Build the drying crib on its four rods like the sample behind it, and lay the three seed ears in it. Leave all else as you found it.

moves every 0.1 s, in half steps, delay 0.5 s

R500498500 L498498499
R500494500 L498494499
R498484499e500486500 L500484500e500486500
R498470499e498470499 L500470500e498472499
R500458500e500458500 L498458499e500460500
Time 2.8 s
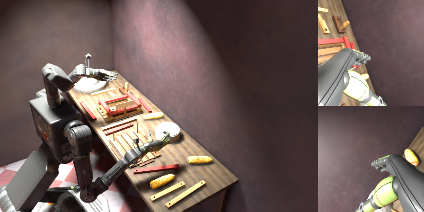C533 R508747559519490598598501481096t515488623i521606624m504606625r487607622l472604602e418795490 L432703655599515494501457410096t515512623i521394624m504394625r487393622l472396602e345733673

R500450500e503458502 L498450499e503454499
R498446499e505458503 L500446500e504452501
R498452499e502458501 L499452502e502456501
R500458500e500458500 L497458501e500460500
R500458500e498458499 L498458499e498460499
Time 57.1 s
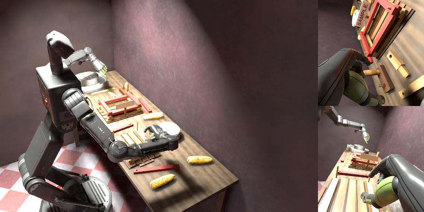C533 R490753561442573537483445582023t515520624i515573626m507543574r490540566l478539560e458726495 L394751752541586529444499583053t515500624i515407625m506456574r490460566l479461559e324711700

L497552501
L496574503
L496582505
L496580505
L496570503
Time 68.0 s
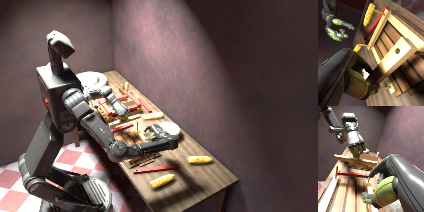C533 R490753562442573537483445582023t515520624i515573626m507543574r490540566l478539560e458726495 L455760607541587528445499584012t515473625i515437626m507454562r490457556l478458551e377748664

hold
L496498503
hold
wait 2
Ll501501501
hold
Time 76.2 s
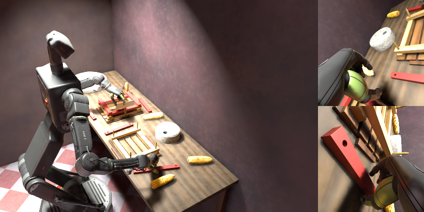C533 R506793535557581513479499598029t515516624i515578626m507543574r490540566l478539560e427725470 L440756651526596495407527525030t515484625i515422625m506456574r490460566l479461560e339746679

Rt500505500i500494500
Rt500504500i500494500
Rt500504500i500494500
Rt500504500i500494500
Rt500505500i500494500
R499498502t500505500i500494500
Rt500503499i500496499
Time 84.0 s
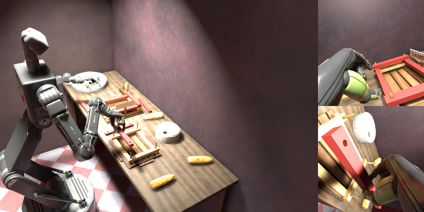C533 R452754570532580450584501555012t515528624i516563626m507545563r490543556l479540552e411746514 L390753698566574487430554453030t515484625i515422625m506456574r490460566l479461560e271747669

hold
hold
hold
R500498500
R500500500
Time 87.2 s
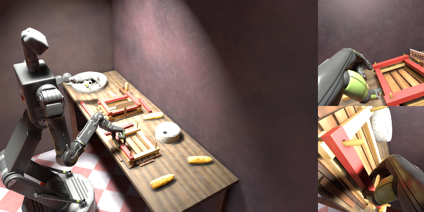C533 R452780571532581450583501555012t515528624i516563626m507545563r490543556l479540552e388757513 L390753698566574487430554453030t515484625i515422625m506456574r490460566l479461560e271747669

R500494500t500495500i500505500 L481534480488500516500
R500474500503498499500t500486499i500515499m500498503r500498504l501499502 L479536479486500520500
R500456500505492498500t500490500i500512500m500498507r500499504l501498503 L478538481486500520500
R503458499511484496500t500494500i500508500m500498508r500498507l501499505 L479540479488502521500
R504470500516476494500m499499507 L479540479488502521500
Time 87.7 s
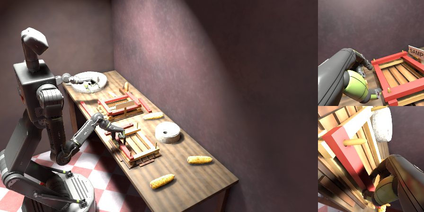C533 R452780570532580450583501555014t515526625i515565626m507545563r490543556l478540553e377761521 L388756697563576485428549451030t515484625i515422625m506456574r490460566l479461560e271746669

R509476504518470495500t500501500m499500505r500500504l500501503 L479538479486500520500
R514476509520470496500r500500502 L479538479486500520500
R520476514521470497500r500500502l500500502 L481538480487500518500
R525478518521470497500 L482536483489500519500
R529478523521470497500r500500502 L483530485491500515500
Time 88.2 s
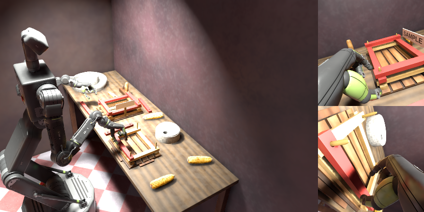C533 R452772571538582457578496562031t515515624i515578626m507543570r490541561l479538556e378761518 L382767691548584475421529447030t515484625i515422625m506456574r490460566l479461560e268746667

R533478529521470499500 L486524487491502514500
R539476534520470500500 L490520489493502510500
R545478537522470501500 L493514492495500506500
R549478541522470501500 L495508496
R550480544521470503500e567460490 L498502499499500502500
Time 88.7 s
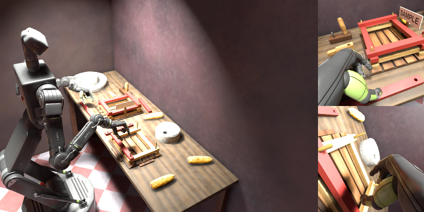C533 R457766576549586486558480579030t515516624i515578626m506543574r490541565l478539560e382754504 L376777686533588465417509444030t515484625i515422625m506456574r490460566l479461560e267745667

R546482539521470503500e567454490
R539486534520470505500e566444487
R537488529519470507500e563444492
R540488528519472507500e555464510
R542490529519474507500e542494533
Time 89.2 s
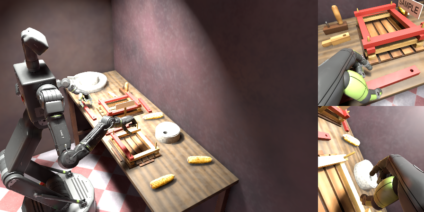C533 R469761587548586516535465587030t515516624i515578626m506543574r490541566l478539560e396744497 L373781683527588460417500444030t515484625i515422625m506456574r490460566l479461560e267745667

R539488530520472509500
R537486533520470509500
R537484535520468509500
R535486534517470510500
R532488531515474509500
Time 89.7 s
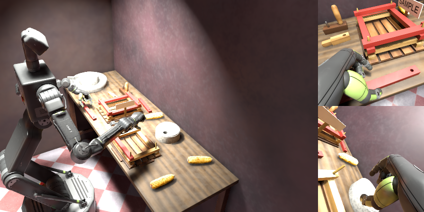C533 R480757596536583542514450586030t515516624i515578626m506543574r490541566l478539560e413732496 L373781683527588460417500444030t515484625i515422625m506456574r490460566l479461560e267745668

R526492524510480507500
R519492516508486506500
R508494506505492504500
hold
R498498499
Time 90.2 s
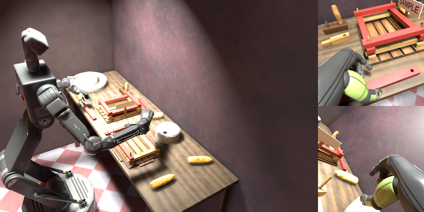C533 R490754606514576564497436577030t515516624i515578626m506543574r490541566l478539560e423737516 L373781683527588460417500444030t515484625i515422625m506456574r490460566l479461560e267745668

hold
L498502499
L498522499
L498544499
L498550499
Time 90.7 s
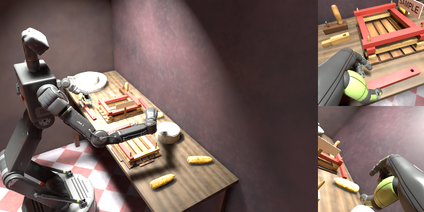C533 R493752609505573569492432573030t515516624i515578626m506543574r490541566l478539560e430734527 L373781683527588460417500444030t515484625i515422625m506456574r490460566l479461560e267745668

L498544499
L498526499
L498508499
hold
L498498499499500502500
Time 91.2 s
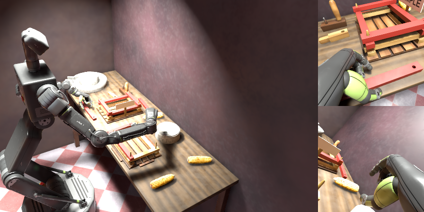C533 R493752609505573568492432573030t515516624i515578626m506543574r490541566l478539560e430734527 L373788683527588460417500444030t515484625i515422625m506456574r490460566l479461560e267746666

L498498499
L498498499500500500500
Lt500495500i500505500
hold
Lt500495500i500505500
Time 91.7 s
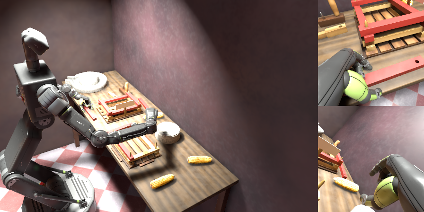C533 R493752609505573568492432573030t515516624i515578626m506543574r490541566l478539560e430734527 L373793683527588460417500444030t515484625i515422625m506456574r490460566l479461560e268747665

Lt500495500i500505500
Lt500495500i500505500
Li500505500
Lt500495500i500505500
Lt500495500i500505500
Lt500495500i500505500
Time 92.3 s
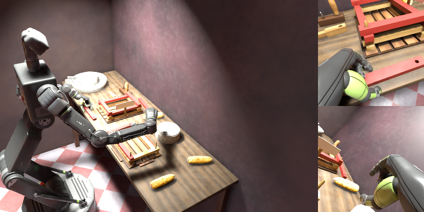C533 R493752609505573568492432573030t515516624i515578626m506543574r490541566l478539560e429734527 L373793683526588460417499444024t515480625i515426625m506456574r490460566l479461560e268747665

Lt500495500i500506500
Lt500497499i500504499
Lt500493498i501507498m500500499r500500498l500499498
Lt501489496i502511496m500500497r500500497l501500497
Lt501488497i502511497
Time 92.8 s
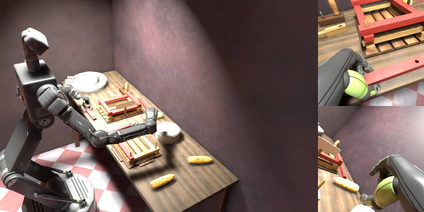C533 R493752609505573568492432573030t515516624i515578626m506543574r490541566l478539560e429734527 L373793683526588460417499444014t515473625i515433626m506456574r490460566l479461560e268747665

L498494499t500487497i501512497m500500497r500500497l501500497
L500470500t501488497m500500497r500500497
L504442497m500500497l500500497
L520424481m500500497r500500497l500500498
L540422461
L555426449500502500500m500500497r500499497l500499498
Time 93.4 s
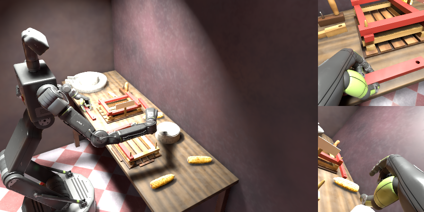C533 R493752609505573568492432573030t515516624i515578626m506543574r490541566l478539560e429734527 L373793683526588460417499444011t515471624i516435625m506456571r490460563l479461557e268747665

L560434444e572536501
L564440439
L565444438m500500497r499499499l500499499
L565444438
L565444438498502499500
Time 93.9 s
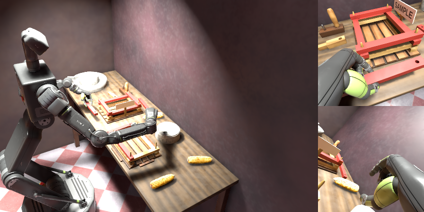C533 R493752609505573568492432573030t515516624i515578626m506543574r490541566l478539560e429734527 L379777678526588460417499444010t515471624i515435626m506456568r491460559l479461554e271748667

L561448440m500499499r500499499l500499499
L555454449501502498500
L544462459
L530472470
L514484484
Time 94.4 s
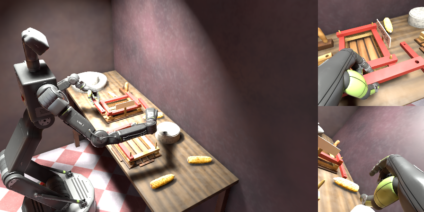C533 R493753609505573568492432573030t515516624i515578626m506543574r490541566l478539560e429734527 L397762661526588460417499445010t515471624i515435626m506456563r490459557l478459552e294757667

hold
hold
hold
hold
hold
